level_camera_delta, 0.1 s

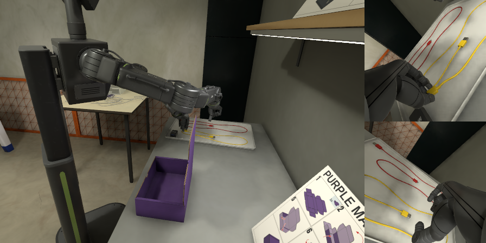R 175 444 1045, 0 100 0, 37 0 93, 30, tips 13 11 91, 13 69 92, 5 37 63, -8 34 56, -18 33 50. L 31 517 1073, 4 100 3, -52 4 -85, 8, tips 12 -26 105, 18 -47 106, 3 -46 105, -11 -40 102, -23 -42 92. Base. Camera 1392, 1 40 92, 100 -3 0

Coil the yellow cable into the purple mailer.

R500500500500500500499t500499500i500500500m500500500r500500500l500500500 L493457516496513500492t503485495i499511496m500504498r500500500l500500500 B500500500
